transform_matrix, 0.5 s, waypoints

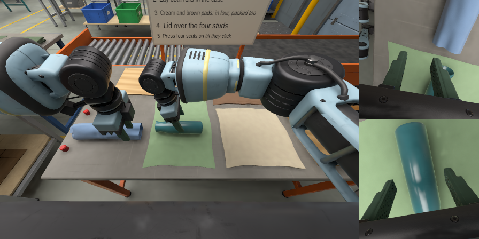R 495 -4 75, -1 -34 -94, -100 2 0, 73. L 410 165 132, 1 -1 -100, 100 0 1, 36. Base. Head 0 53. Camera 197 0 477, 60 0 -80, 0 -100 0
right matrix: -0.022 -1.000 -0.008 0.495 -0.942 0.024 -0.336 -0.004 0.336 0.000 -0.942 0.075; gripper: 0.073
left matrix: -0.001 1.000 0.008 0.410 1.000 0.001 -0.010 0.165 -0.010 0.008 -1.000 0.132; gripper: 0.036
base: 0.000 0.000 0.000
head: 0.001 0.925

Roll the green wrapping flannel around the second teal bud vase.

right matrix: -0.003 -1.000 -0.007 0.443 -0.985 0.005 -0.175 -0.039 0.175 0.006 -0.985 0.093; gripper: 0.058
left matrix: -0.001 1.000 0.001 0.405 1.000 0.001 -0.008 0.156 -0.008 0.001 -1.000 0.130
